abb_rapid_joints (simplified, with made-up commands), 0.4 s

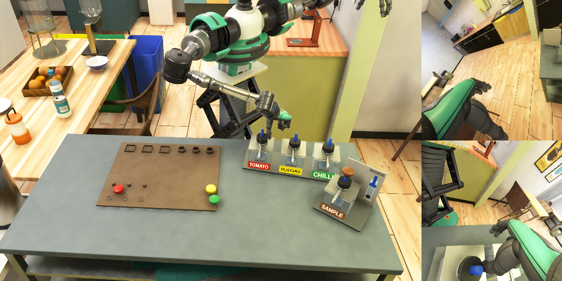R joints 104 65 -116 104 128 -57 -74, 416 -198 135, 2 0 -100, -10 100 0, 63, tips 12 12 124, 23 90 125, 6 90 125, -10 40 66, -22 39 59. L joints 110 86 -61 109 92 -100 22, 381 401 464, 0 0 -100, -100 0 0, 96, tips 15 12 123, 21 -106 124, 4 -106 125, -13 -107 122, -28 -104 102. Torso joints 338. Base. Camera 1083 -1081 985, -59 49 -64, 65 76 -1
T_ROB_R: MoveAbsJ [104.2,64.9,-115.7,104.1,128.1,-57.4,-73.6], v10, fine, tool0;
T_ROB_R: g_MoveTo 63.3;
T_ROB_R: Set_thumb [12.2,11.8,124.3];
T_ROB_R: Set_index [23.4,90.4,125.1];
T_ROB_R: Set_middle [5.9,89.8,125.5];
T_ROB_R: Set_ring [-9.5,40.2,65.8];
T_ROB_R: Set_little [-21.6,39.3,59.3];
T_ROB_L: MoveAbsJ [110.2,85.9,-61.1,108.5,91.8,-99.7,22.5], v10, fine, tool0;
T_ROB_L: g_MoveTo 96.0;
T_ROB_L: Set_thumb [15.1,12.0,123.1];
T_ROB_L: Set_index [21.1,-105.7,124.2];
T_ROB_L: Set_middle [4.0,-106.2,125.3];
T_ROB_L: Set_ring [-12.5,-106.9,121.6];
T_ROB_L: Set_little [-28.1,-104.4,102.2];
Set_torso [337.8];
Set_base [0.0,0.0,0.0];

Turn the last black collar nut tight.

T_ROB_R: MoveAbsJ [104.0,72.2,-115.3,107.8,126.1,-60.1,-75.6], v150, fine, tool0;
T_ROB_R: g_MoveTo 76.5;
T_ROB_R: Set_thumb [13.0,-1.5,123.7];
T_ROB_R: Set_middle [5.9,90.0,125.5];
T_ROB_R: Set_ring [-9.5,40.3,65.5];
T_ROB_R: Set_little [-21.4,39.0,59.3];
T_ROB_L: MoveAbsJ [110.2,86.0,-61.1,108.5,91.9,-99.7,22.4], v10, fine, tool0;
Set_base [0.2,-0.2,0.0];
